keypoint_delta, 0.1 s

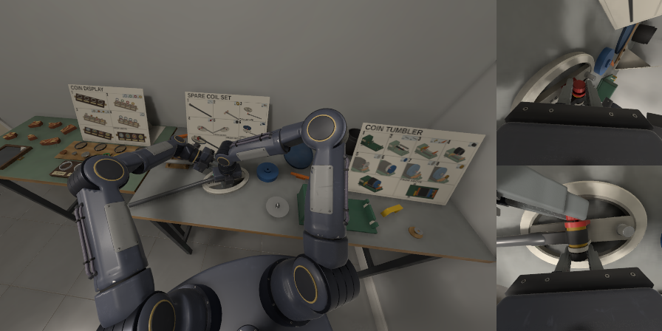R -95 627 428, -11 99 10, 95 7 30, 29. L -119 600 493, 81 58 -7, 59 -79 18, 24. Base. Camera 649, 0 76 65, 100 0 0

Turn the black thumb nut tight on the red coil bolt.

R513486504499499500499500500 L501500500486519496515481504 B500500500
